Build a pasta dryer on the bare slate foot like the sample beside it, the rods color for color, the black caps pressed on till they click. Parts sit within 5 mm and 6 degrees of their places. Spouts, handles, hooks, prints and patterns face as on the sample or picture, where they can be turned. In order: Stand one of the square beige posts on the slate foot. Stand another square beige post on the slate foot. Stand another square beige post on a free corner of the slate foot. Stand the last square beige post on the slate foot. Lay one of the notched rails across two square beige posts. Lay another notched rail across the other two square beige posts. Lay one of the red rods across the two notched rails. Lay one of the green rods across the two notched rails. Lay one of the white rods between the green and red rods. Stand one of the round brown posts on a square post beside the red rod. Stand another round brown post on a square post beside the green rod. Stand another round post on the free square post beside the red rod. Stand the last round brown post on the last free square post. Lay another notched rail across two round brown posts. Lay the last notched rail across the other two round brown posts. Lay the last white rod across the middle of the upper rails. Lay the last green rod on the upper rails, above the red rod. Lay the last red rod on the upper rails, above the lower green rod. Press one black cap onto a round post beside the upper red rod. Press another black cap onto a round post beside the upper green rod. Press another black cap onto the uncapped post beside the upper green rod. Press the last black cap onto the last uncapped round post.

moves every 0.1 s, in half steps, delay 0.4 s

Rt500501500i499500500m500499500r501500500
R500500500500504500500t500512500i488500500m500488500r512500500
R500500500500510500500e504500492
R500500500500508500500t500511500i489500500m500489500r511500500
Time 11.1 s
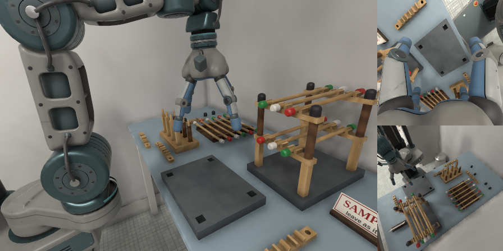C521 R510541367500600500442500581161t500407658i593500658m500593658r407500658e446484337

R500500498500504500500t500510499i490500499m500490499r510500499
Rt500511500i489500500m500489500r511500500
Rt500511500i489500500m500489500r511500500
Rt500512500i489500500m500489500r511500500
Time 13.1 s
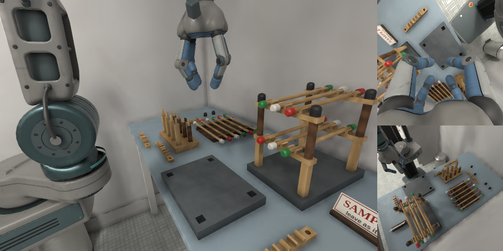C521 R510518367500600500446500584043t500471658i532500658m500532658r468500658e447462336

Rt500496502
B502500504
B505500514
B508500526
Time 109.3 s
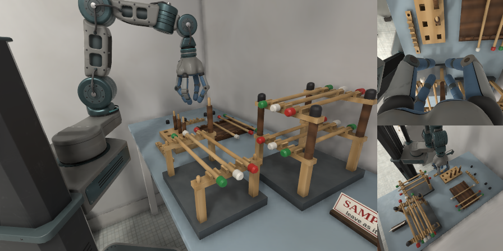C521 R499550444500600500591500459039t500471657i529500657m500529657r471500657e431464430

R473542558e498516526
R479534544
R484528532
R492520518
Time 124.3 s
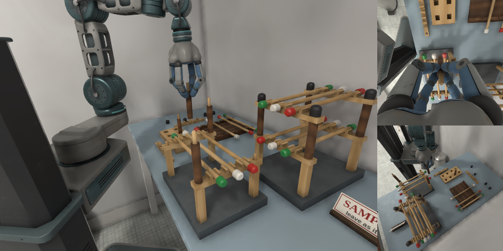C521 R500535408500600500591500459013t500486656i516500656m500518656r485500656e432462422

R569508415
R571510415e581526449
R571510419m499468479
R565512429m499468479
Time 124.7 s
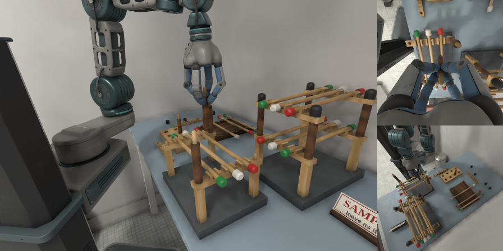C521 R513536388500600500591501459013t500486656i516500656m500518656r485500656e449464413

R561512437m499468479
R549514453m499468479
R535514467m499468479
R520512482m499468479
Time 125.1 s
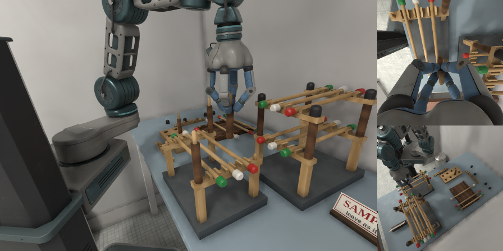C521 R528538370499600500591501459013t500486656i516500656m500518656r485500656e467470401

R508508492m499468479
R502504498m499468479
Rm498468479
Rm498468479
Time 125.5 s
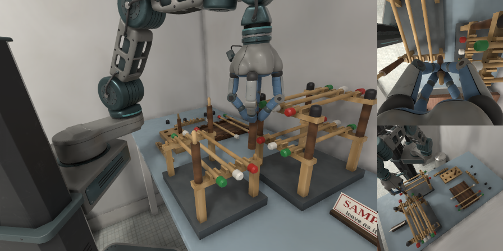C521 R538541360499600500591501459013t500486656i516500656m500518656r485500656e475474395

R498500502m498468479
Rm498468479
R496504500498500498500m498468479
R494510500498500496500m498468479
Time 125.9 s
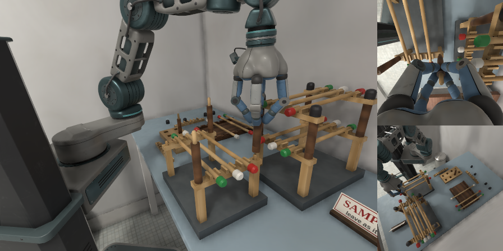C521 R539542360500600500591500459013t500486656i516500656m500518656r485500656e475474394

R496514502m498468479
R500518502m498468479
R500522500m498468479
R500524502m498468479
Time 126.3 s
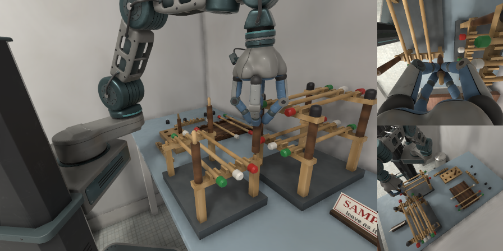C521 R538543360501600499591499459013t500486656i516500656m500518656r485500656e474473395

R498524502m498468479
R500524502500500500500m498468479
R502518502m498468479
Rm498468479
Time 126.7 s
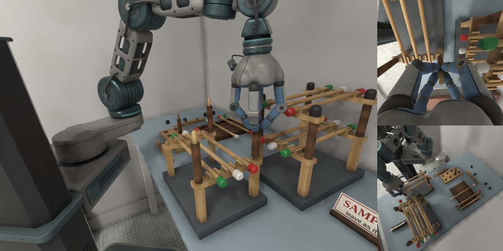C521 R538547360502600499591498459013t500486656i516500656m500518656r485500656e474474395

Rt499519489m498468479
Rt499519489m498468479
R500514502t500515492i477500486m498475486r524500485
R500510502t500505498i492500496m499491496r509500496
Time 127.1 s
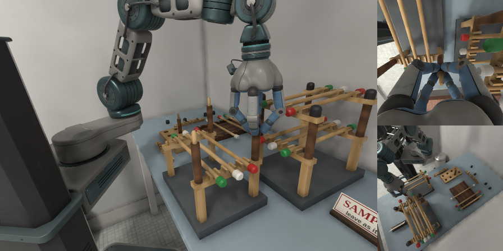C521 R538549360503600499591497459013t500486656i516500656m500518656r485500656e474474396

R500504502t500499500i501500500m500501500r499500500
R502502502502500504500t500497500i503500500m500503500r497500500
R502498502502500506500t500495500i505500500m500505500r495500500
R502488500t500486500i512500500m500512500r488500500
R500474500t500486500m500510500r488500500
R498454500t500491501i507500501m500505501r492500501
R498440500i502500501
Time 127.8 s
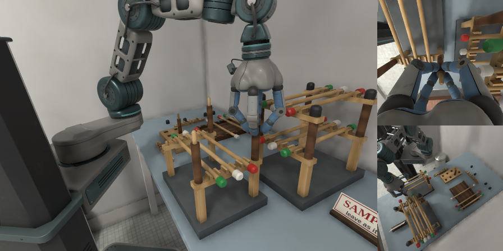C521 R538548360501600499591499459018t500484657i519500656m500521657r482500657e475474395

R496442504
R488452512t500501500
R470464532
R449476551
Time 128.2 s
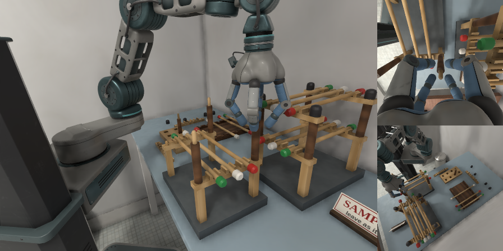C521 R538541360500600500591500459041t500470657i529500657m500530657r471500657e474473395

R433488569
R427498579
R427506585
R431510587
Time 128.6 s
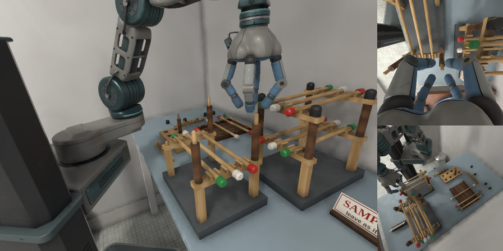C521 R533532365500600500591500459039t500471658i529500657m500529658r471500658e467469400

R435512589
R437514591
R439516591
R443516593
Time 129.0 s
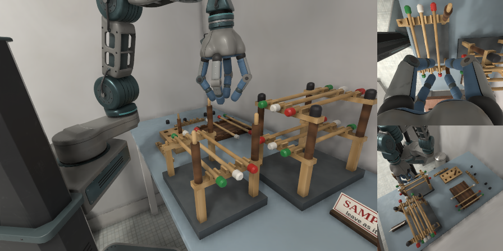C521 R518532382501600499591499459039t500471658i529500657m500529658r471500658e449464413

R447518597
R451520599
R455522599
R459524599
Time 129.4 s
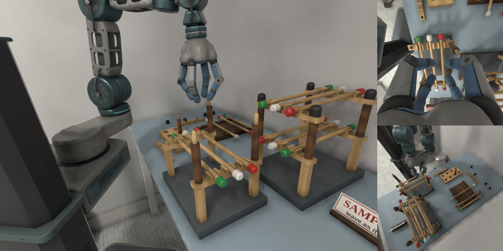C521 R504535402500600499591499459039t500471658i529500657m500529658r471500658e433462422

R462524601
R466524604502500500500
R468526604
R472530604
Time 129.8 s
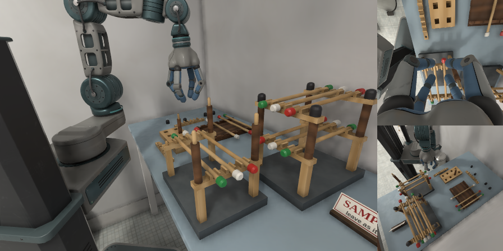C521 R494540424500600499591500458039t500471658i529500657m500529658r471500658e422462426

R476532604
R480534604
R484540602
R489548596
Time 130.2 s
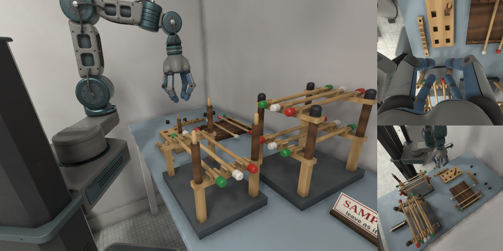C521 R486545446500600499591500458039t500471658i529500657m500529658r471500658e419462429

R493556582
R495560564
R499556540e520522530
R502548518
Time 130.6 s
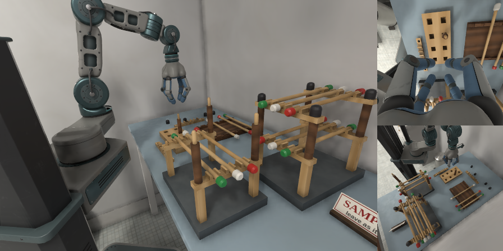C521 R482554469500600499591500458039t500471658i529500657m500529658r471500658e424465436

R502532506
R502518500
hold
hold
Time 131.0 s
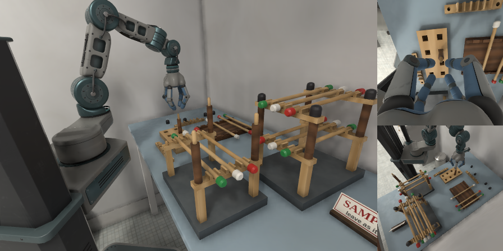C521 R481566481500600499591500458039t500471658i529500657m500529658r471500658e429469443

hold
hold
R500520500t500505500i495500500m500494500r506500500
R500538500
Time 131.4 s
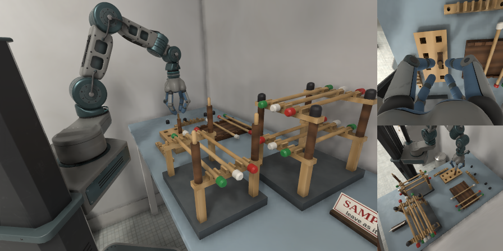C521 R481569481500600500591500459039t500471658i529500657m500529658r471500658e430469444

R500552500t500505500i495500500m500494500r506500500
R500554500t500505500i495500500m500494500r506500500
R500542500t500505500i495500500m500494500r506500500
R500524500t500505500i495500500m500494500r506500500
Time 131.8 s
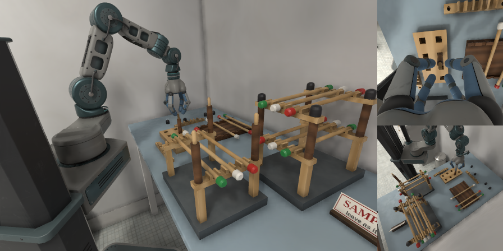C521 R481573481500600500591500459032t500475658i526500657m500525658r474500658e431470445

R500510498t500505500i495500500m500494500r506500500
Rt500505500i495500500m500494500r506500500
R500498500t500501500i495500500m500499500r503500500
R500494500t500508496i488500494m500486493r513500493
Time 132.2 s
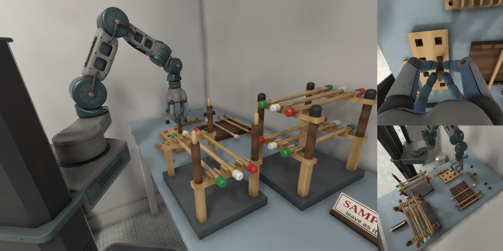C521 R481582481500600500591500459020t500480658i521500658m500519658r481500658e435473447

R500486500t500516490i476500485m500474483r525500484
R500474500t500523486i467500477m500465475r534500476
R500452498i468500478
R500434490m500467477r532500478
